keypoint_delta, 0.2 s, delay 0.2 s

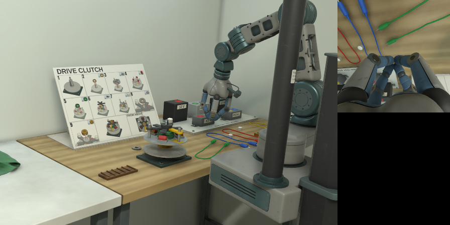R 195 385 1627, -9 97 21, -99 -12 12, 4, tips 0 -12 158, 13 0 158, 0 12 158, -12 0 158. Base. Camera 1315, 2 23 97, 100 -7 0

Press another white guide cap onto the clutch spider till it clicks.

R560509581536503476494506478t500489500i508500499m500510499r490500499 B500500500
